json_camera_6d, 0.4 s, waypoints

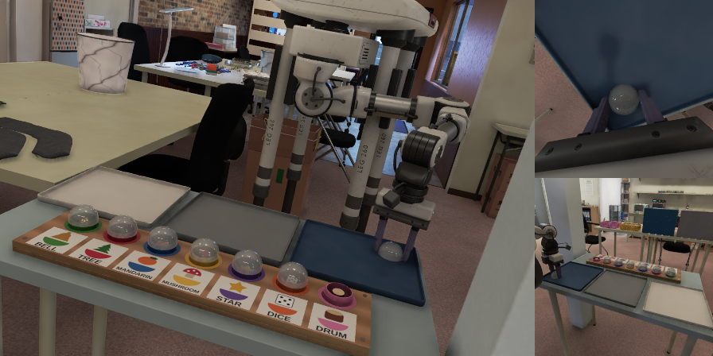R 264 152 932, -17 93 31, -88 -29 38, 50. Base. Camera 411, 17 -93 -32
{"arm": {"position": [0.264, 0.152, 0.932], "rotation": [-0.447, 0.211, -0.869, -0.878, -0.290, 0.381], "gripper": 0.050}, "base": [0.000, 0.000, 0.000]}

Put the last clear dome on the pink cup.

{"arm": {"position": [0.261, 0.112, 0.901], "rotation": [-0.447, 0.211, -0.869, -0.878, -0.290, 0.381], "gripper": 0.048}, "base": [0.000, 0.000, 0.000]}
